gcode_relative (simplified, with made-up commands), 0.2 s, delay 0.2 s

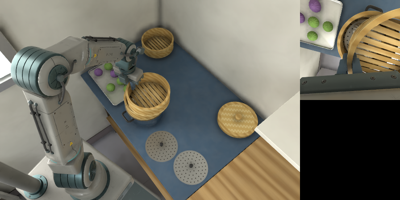R 455 89 199, 0 0 -100, 9 -100 0, 9. Camera 67 -350 1042, 38 34 -86, 59 -81 -5

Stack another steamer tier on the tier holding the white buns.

G91 G1 X0.4 Y6.7 Z-4.4 A0.3 B0.2 C0.3 S0.0
